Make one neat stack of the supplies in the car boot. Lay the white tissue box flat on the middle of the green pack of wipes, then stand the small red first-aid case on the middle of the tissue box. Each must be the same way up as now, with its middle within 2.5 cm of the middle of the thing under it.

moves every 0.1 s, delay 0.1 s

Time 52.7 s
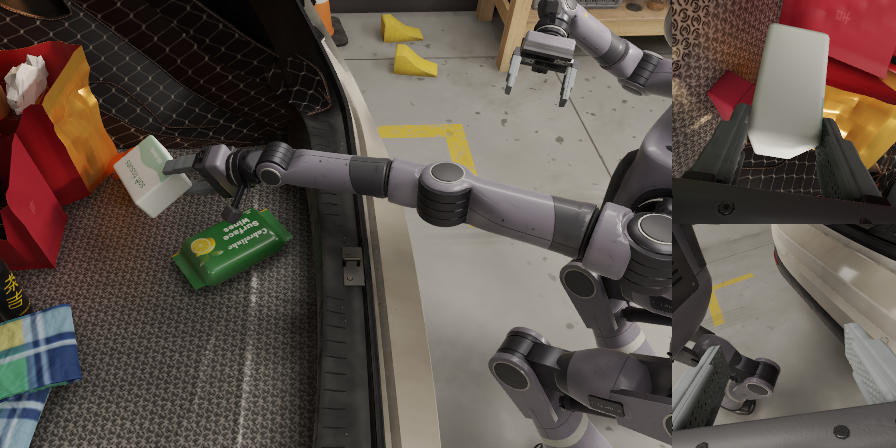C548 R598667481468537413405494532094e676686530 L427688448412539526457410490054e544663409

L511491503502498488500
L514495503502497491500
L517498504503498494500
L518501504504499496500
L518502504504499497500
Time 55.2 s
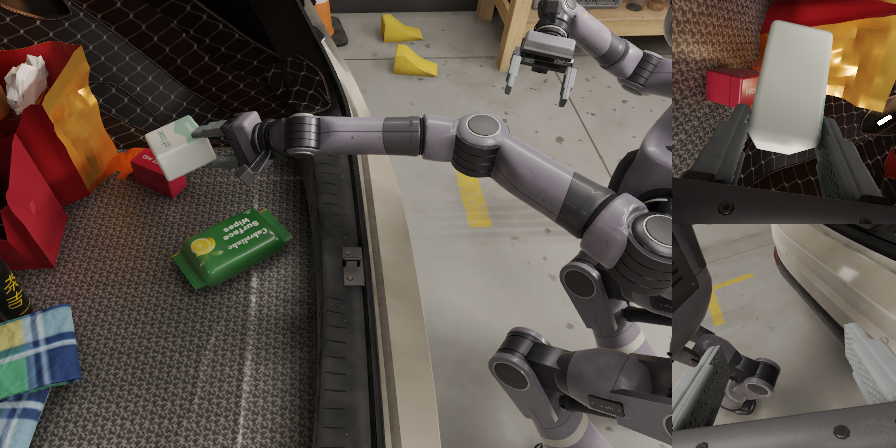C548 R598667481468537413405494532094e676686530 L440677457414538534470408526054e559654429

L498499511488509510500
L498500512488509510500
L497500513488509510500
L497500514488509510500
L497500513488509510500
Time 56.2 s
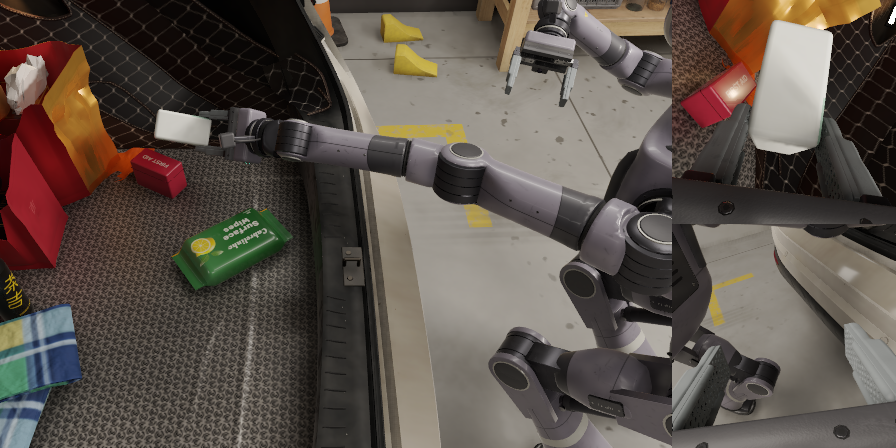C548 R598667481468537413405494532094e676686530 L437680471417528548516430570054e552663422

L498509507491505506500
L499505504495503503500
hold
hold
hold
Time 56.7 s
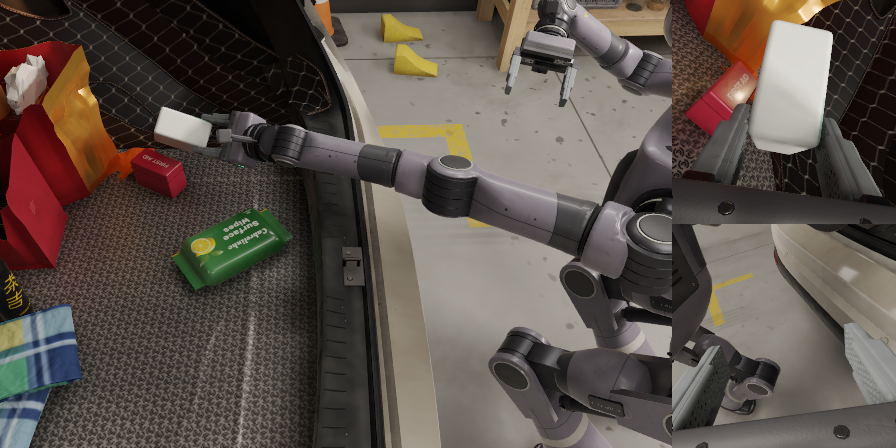C548 R598667481468537413405494532094e676686530 L437683473418528550525439575054e547663415

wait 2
L498504494501500499500
L496507489502501498500
L496510490
L499509496
L500508500
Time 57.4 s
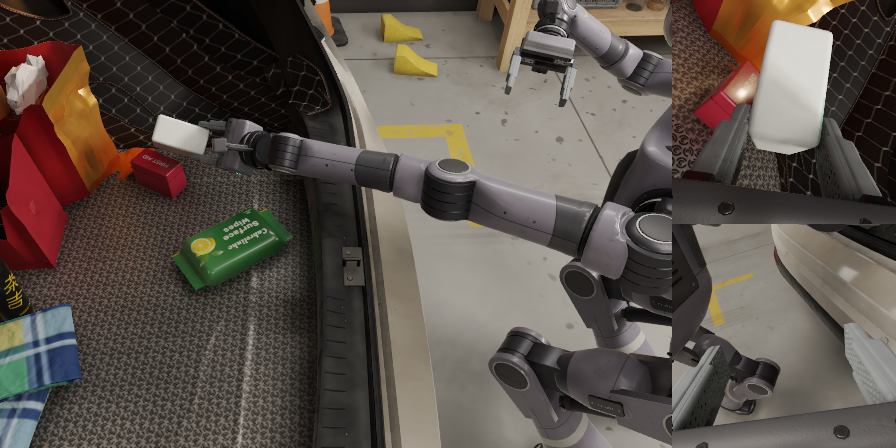C548 R598667481468537413405494532094e676686530 L436685470419529551525437574054e546664413

L500506500501500501500
L499504496
L498503494500499499500
L496501491499497498500
L495500488499497498500
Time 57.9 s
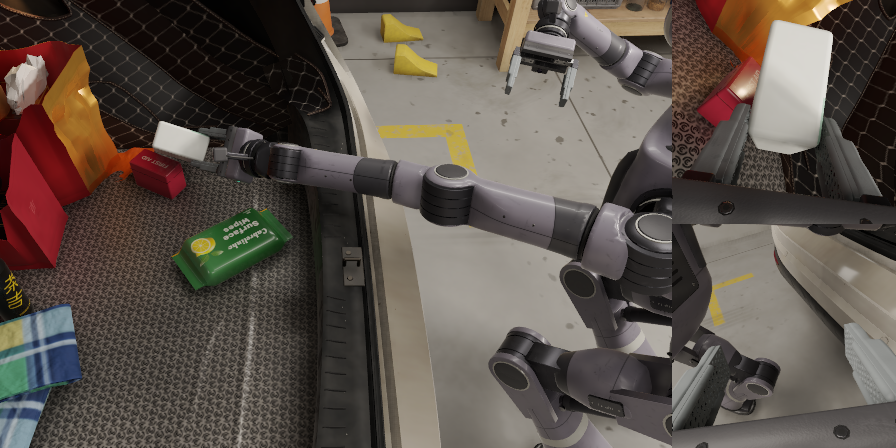C548 R598667481468537413405494532094e676686530 L435688469419528552525437573054e546666412

hold
L499501496
L500501499
hold
hold
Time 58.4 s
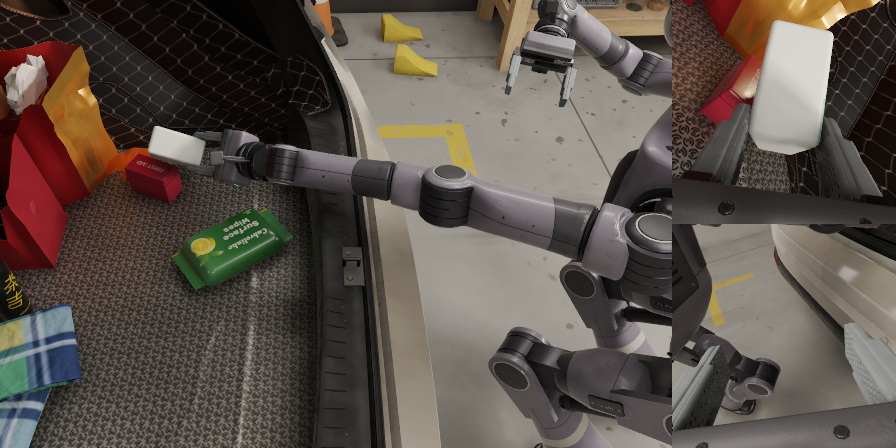C548 R598667481468537413405494532094e676686530 L434688466418529550523437574055e545666411

hold
hold
L498497495499497498500
L496494489498495496500
L494492481497493494500
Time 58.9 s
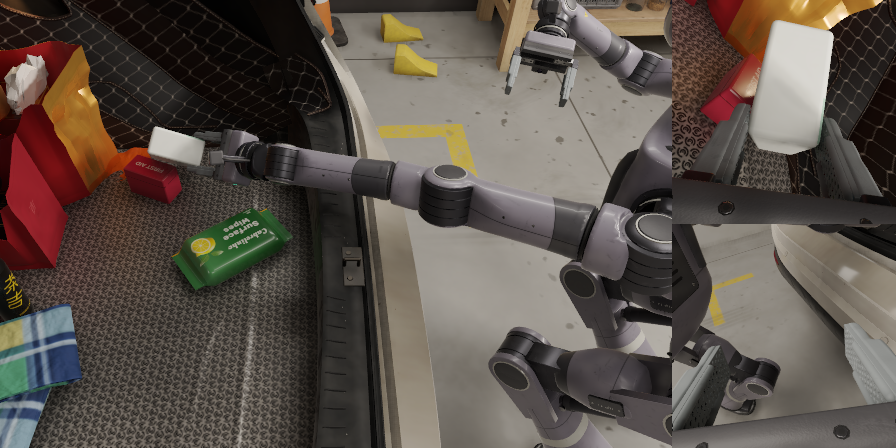C548 R598667481468537413405494532094e676686530 L433688465418530549521437575055e545665411

L492493477498492494500
L492494474498492495500
L493494477499493496500
L493493476499493496500
L493495475499493496500
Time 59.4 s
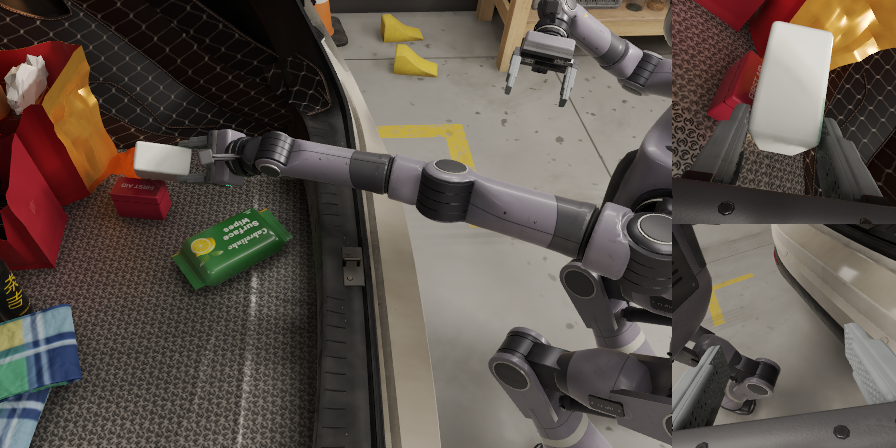C548 R598667481468537413405494532094e676686530 L429684454416540536505439579055e544661410

L494498474499493496500
L494496476500494497500
L494495476500496497500
L495497474500495496500
L497499474500494496500
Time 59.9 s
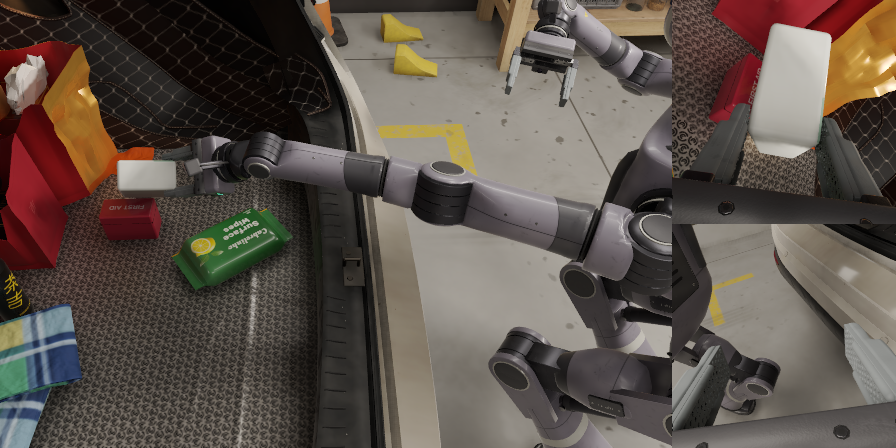C548 R598667481468537413405494532094e676686530 L426682442415545528493439579055e541658405

L499499476501495498500
L500499476502495499500
L501501477502495499500
L501502484
L502501494499498499500
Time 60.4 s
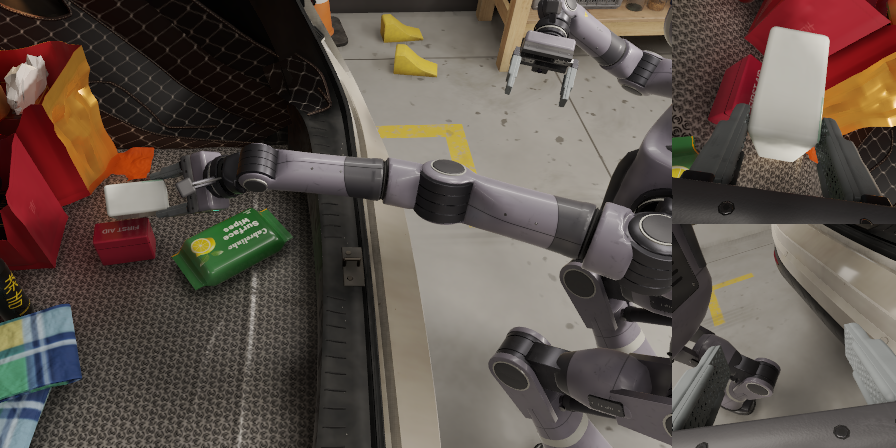C548 R598667481468537413405494532094e676686530 L424681428415548522483437576055e542659407

hold
hold
hold
L496501497501498500500
L492502493502496499500
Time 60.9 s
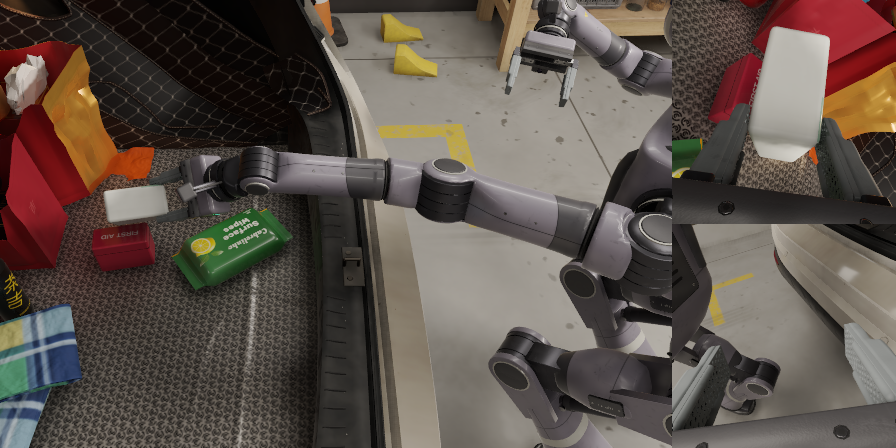C548 R598667481468537413405494532094e676686530 L425681426415549520482437576055e543660408

L491503488504494499500
L494503485504493499500
L500503481503493499500
L507503476502493498500
L512503476501494498500
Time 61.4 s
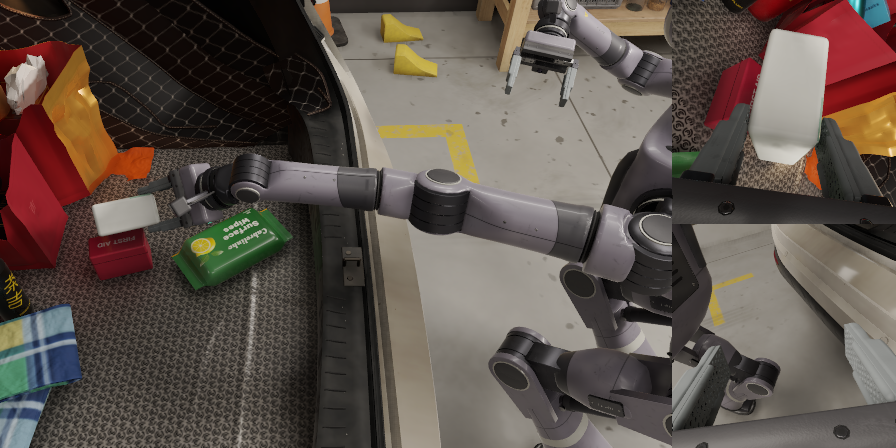C548 R598667481468537413405494532094e676686530 L421682421414548517476433570055e540659403

L515502477500495499500
L517502479500496499500
L517501480500496499500
L517501479500496498500
L517501480499497499500
